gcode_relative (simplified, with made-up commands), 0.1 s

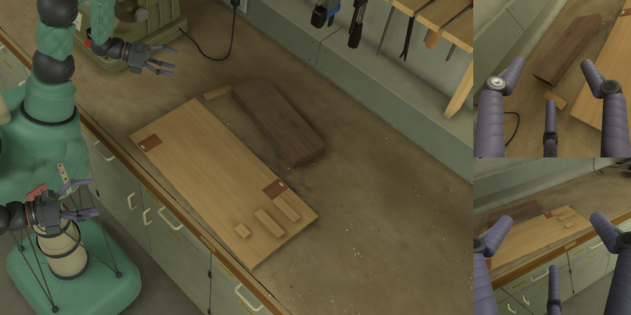R 438 20 320, 42 90 -10, 86 -36 36, 94. L 118 549 239, 76 62 -20, 62 -78 -6, 73. Camera 1217 -285 1605, -40 43 -81, 69 72 5

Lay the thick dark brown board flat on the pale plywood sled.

T1 G91 G1 X1.4 Y22.5 Z2.1 A-2.0 B-2.9 C1.3 S94.0
T2 G91 G1 X17.3 Y15.4 Z4.5 A-1.4 B3.1 C0.0 S59.9
